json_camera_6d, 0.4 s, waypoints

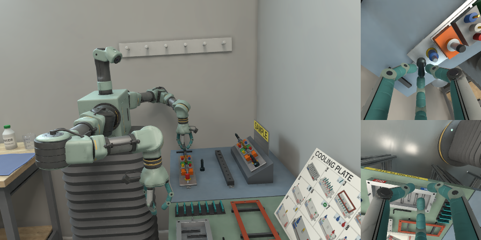R -79 291 970, 6 97 25, 29 -25 92, 30, tips 0 -22 147, 20 12 147, -20 12 147. L 26 161 1719, 6 97 25, -17 25 -95, 20, tips 0 18 146, 16 -9 146, -16 -9 146. Base. Camera 1502, -6 -97 -25
{"right": {"position": [-0.079, 0.291, 0.970], "rotation": [-0.956, -0.016, 0.293, 0.287, -0.253, 0.924], "gripper": 0.030, "thumb": [0.000, -0.022, 0.147], "index": [0.020, 0.012, 0.147], "middle": [-0.020, 0.012, 0.147]}, "left": {"position": [0.026, 0.161, 1.719], "rotation": [0.984, -0.016, -0.179, -0.169, 0.253, -0.952], "gripper": 0.020, "thumb": [0.000, 0.018, 0.146], "index": [0.016, -0.009, 0.146], "middle": [-0.016, -0.009, 0.146]}, "base": [0.000, 0.000, 0.000]}

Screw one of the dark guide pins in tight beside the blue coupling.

{"right": {"position": [-0.079, 0.291, 0.970], "rotation": [-0.956, -0.016, 0.293, 0.288, -0.253, 0.924], "gripper": 0.030, "thumb": [0.000, -0.022, 0.147], "index": [0.020, 0.012, 0.147], "middle": [-0.019, 0.012, 0.147]}, "left": {"position": [0.026, 0.161, 1.720], "rotation": [0.568, -0.241, 0.787, 0.821, 0.095, -0.563], "gripper": 0.021, "thumb": [0.000, 0.019, 0.146], "index": [0.016, -0.009, 0.146], "middle": [-0.015, -0.009, 0.146]}, "base": [0.000, 0.000, 0.000]}
